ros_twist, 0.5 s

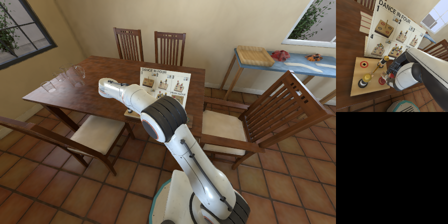R 524 530 885, 3 2 -100, 84 -53 2, 11, tips 21 47 177, 34 79 178, 9 79 178, -14 58 89, -31 56 80. Camera 17 178 1487, 64 16 -76, 24 -97 0

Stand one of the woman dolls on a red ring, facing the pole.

twist: {linear: {x: 0.000, y: 0.000, z: -0.023}, angular: {x: 0.00, y: 0.00, z: 0.00}}
gripper: {position: 0.000}
thumb: {thumb_x: 0.000, thumb_y: 0.000, thumb_z: 0.000}
index: {index_x: 0.000, index_y: 0.000, index_z: 0.000}
middle: {middle_x: 0.000, middle_y: 0.000, middle_z: 0.000}
ring: {ring_x: 0.000, ring_y: 0.000, ring_z: 0.000}
little: {little_x: 0.000, little_y: 0.000, little_z: 0.000}
